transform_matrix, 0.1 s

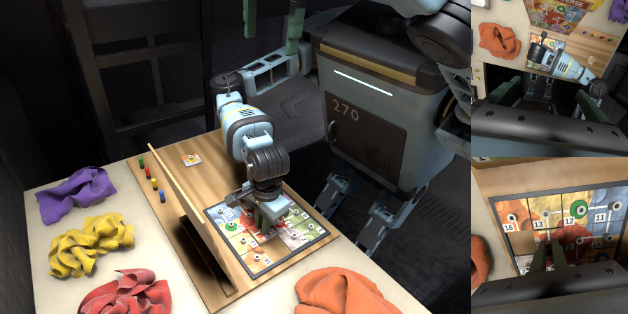R 460 42 43, -1 -1 -100, 11 -99 0, 13. L 432 -19 479, 0 0 -100, 0 -100 0, 110. Base. Camera 786 416 637, -43 -67 -61, -84 54 1
right matrix: 0.994 0.107 -0.012 0.460 0.107 -0.994 -0.005 0.042 -0.013 0.004 -1.000 0.043; gripper: 0.013
left matrix: 1.000 -0.001 -0.001 0.432 -0.001 -1.000 0.000 -0.019 -0.001 0.000 -1.000 0.479; gripper: 0.110
base: 0.000 0.000 0.000

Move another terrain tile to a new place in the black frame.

right matrix: 0.994 0.107 -0.012 0.461 0.107 -0.994 -0.005 0.042 -0.012 0.004 -1.000 0.039; gripper: 0.007
